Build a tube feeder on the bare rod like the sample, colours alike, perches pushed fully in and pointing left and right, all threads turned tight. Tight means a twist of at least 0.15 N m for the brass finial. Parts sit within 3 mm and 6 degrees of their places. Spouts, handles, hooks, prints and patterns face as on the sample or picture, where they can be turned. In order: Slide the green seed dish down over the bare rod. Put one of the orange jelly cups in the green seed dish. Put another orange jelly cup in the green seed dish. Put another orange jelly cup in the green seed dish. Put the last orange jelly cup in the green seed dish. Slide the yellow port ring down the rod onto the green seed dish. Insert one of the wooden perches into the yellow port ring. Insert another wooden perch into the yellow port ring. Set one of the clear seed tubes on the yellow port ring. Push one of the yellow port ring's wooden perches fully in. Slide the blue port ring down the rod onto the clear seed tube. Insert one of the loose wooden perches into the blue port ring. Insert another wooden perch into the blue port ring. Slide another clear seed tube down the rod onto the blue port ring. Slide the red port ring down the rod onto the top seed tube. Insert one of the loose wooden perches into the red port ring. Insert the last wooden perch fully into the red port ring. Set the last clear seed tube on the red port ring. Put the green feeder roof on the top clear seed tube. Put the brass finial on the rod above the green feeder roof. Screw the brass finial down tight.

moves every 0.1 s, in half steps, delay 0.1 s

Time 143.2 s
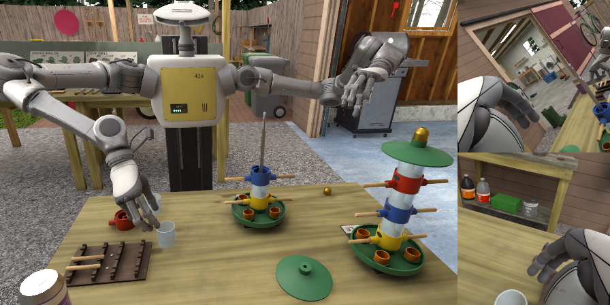C524 R456611390542591506514500401060t512513634i526589636m507589636r489543571e351535439 L587551445467587462557550565066t512490634i525408636m507408635r489456572e609562553

R521536505
R511534505
R501528502t501503500i500499500m500498500
R498520501t501506500i500496500m500495500
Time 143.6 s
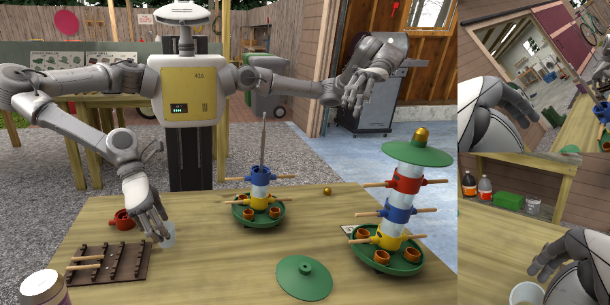C524 R460618391542591506514500401059t512513634i526589636m507589636r489543571e354541436 L587551445467587462557550565066t512490634i525408636m507408635r489456572e609562553

R498512501m500495500
Rt501504500i500495500m500494500
Rt501504500i500494500m500494500
Rt501504500i500494500m500494500
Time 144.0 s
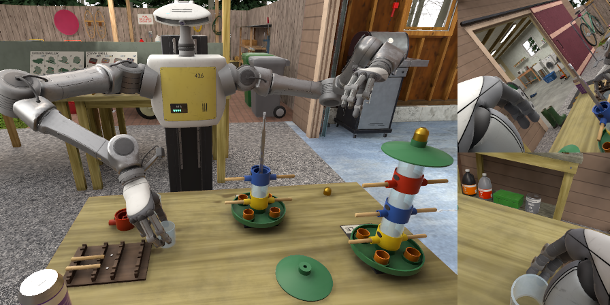C524 R460620391542591506514500401048t513519634i526584636m507582636r489543571e354543436 L587551445467587463557550565066t512490634i525408636m507408635r489456572e609562553

Rt501504500i500493500m500494500
Rt500500499i500493500m500499500
Rt500502499i500498499m500498499
R498494501t501511498i499496498m500495498r500500499
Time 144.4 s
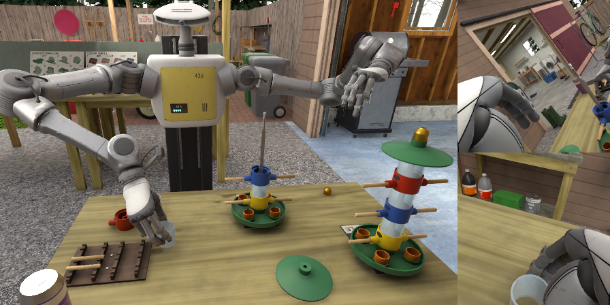C524 R460620391542591506514500401043t513519634i526577636m507578636r489543571e354543436 L587551445467587463557550565066t512490634i525408636m507408635r489456572e609562553

R506470505t502520496i499493498m500492497r500500497
R516444508t502524495i499490498m500490497r500500497e512460496
R532422517t502523495r500500497e524442493
R543412523t502522496i499489498m500489497r500500497e533436491
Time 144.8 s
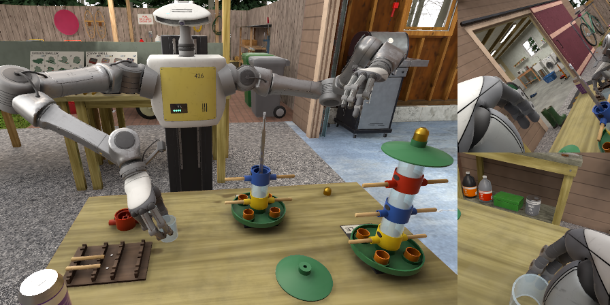C524 R462612392542590506514500401039t514522634i526578635m507578635r489543568e356535436 L587551445467587463557550565066t512490634i525408636m507408635r489456572e609563553

R548406527t502521496r500500497e539436492
R548408527t502521496r500501497e538438495
R550406526t502522495r500501497e542434497
R548406527t502522495r500501497e544434500
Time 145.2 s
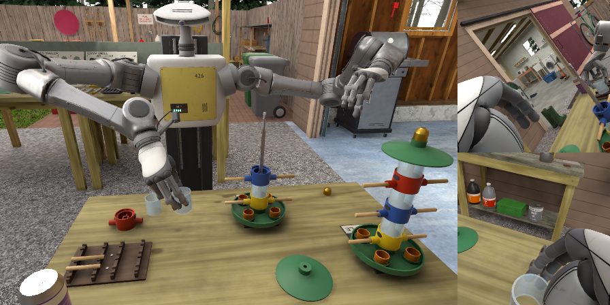C524 R473592397542590506514500401039t514522634i526577635m507577635r489544564e364521435 L587551445467587463557550565066t512490634i525408636m507408635r489456572e609562553

R547406525t502522495r500501497e542434504
R548408527t502522495e546436507
R548408527t502522495r500501499e546436509
R549406524t502522495r500502499e545438512
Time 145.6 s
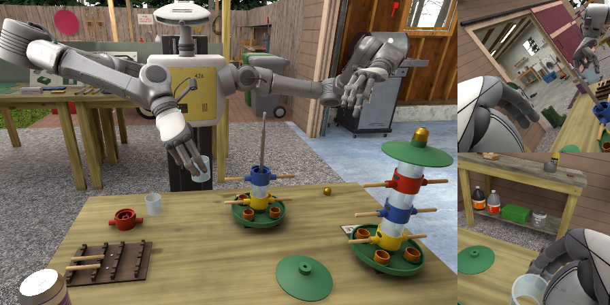C524 R484572402542591506514500401039t514522634i526577635m507578635r489545561e373507436 L587551445467587463557550565066t512490634i525408636m507408635r489456572e609562553

R549406524t502522495e548440515
R547406525t502522495e547444518
R548406527t502522495e548446520
R548408527t502522495e549448521
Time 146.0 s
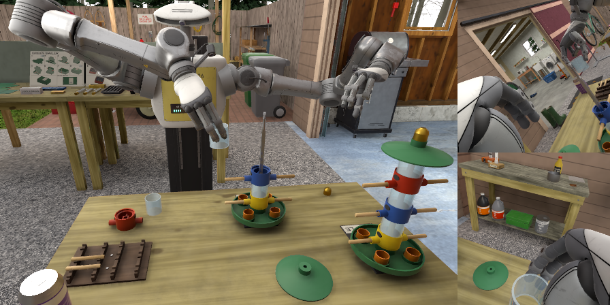C524 R496552407542591506514500401039t514522634i526577635m507578635r489547560e383494441 L587551445467587463557550565066t512490634i525408636m507408635r489456572e609562553

R551416527t502522495e553454519
R552428529t502522495e556462517
R559450532t502522495e562474512
R565474533t502522495e570484509
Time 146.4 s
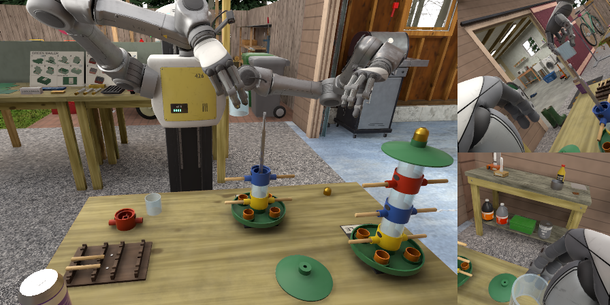C524 R508535413542591506514500401039t514522634i526577635m507578635r489547560e394485445 L587551445467587463557550565066t512490634i525408636m507408635r489456572e609562553

R564494531t502522495
R554510528t502522495
R530534518t502522495
R507556507t502522495
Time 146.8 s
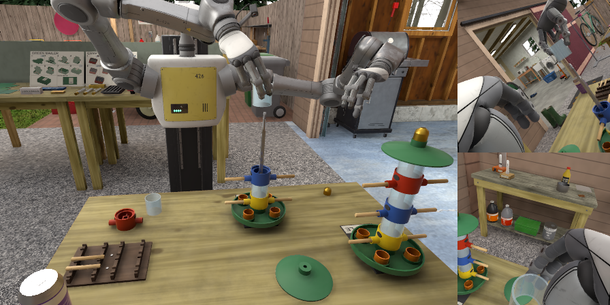C524 R521537420541591506514500401039t514522634i526577635m507578635r489547560e406485445 L587551445467587462557550565066t512490634i525408636m507408635r489456572e609562553

R496572501t502522495e511534478
R496582501t502522495e510538476
R498590501t502522495e515548472
R500594503t502522495e515556470
